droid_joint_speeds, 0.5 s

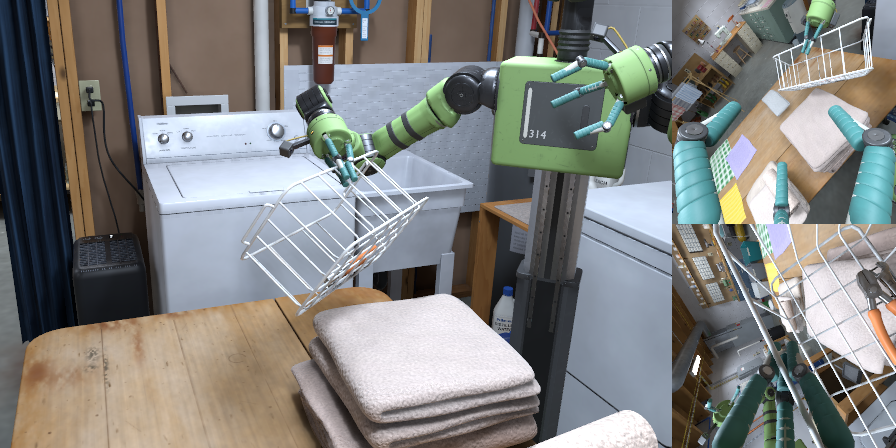R joints -7 51 37 115 -80 79 33, 443 -344 458, 61 63 -48, -6 -57 -82, 9. L joints 61 31 -20 129 -94 85 5, 419 23 620, 33 -83 -45, -94 -32 -11, 102. Torso joints 893. Camera 1559 140 789, -86 -39 -33, -42 91 2

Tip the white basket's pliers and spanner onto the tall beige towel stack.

[0.33, -0.39, -0.62, -0.20, 0.16, -0.24, -0.06, 0.99, 0.00, 0.00, 0.00, 0.00, 0.00, 0.00, 0.00, 0.00, -0.001]
